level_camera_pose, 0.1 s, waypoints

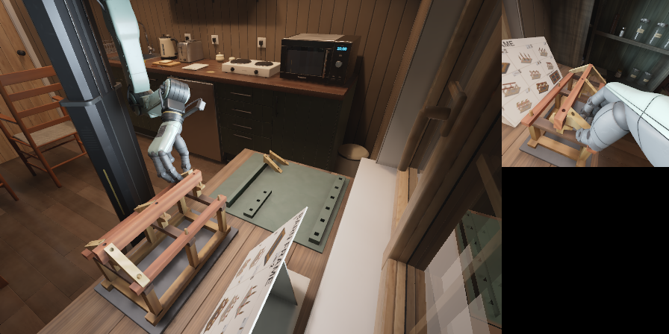R -219 434 580, 30 93 -20, -52 -2 -85, 12, tips 19 39 148, 31 70 150, 8 71 150, -14 46 70. Base. Camera 594, -1 57 82, 100 2 0
R445608395530593480448498415012t500500500i500500500m500500500r500500500 B500500500

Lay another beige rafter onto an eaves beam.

R445611395530593480448498415001t502523492i498489496m499490496r500501499
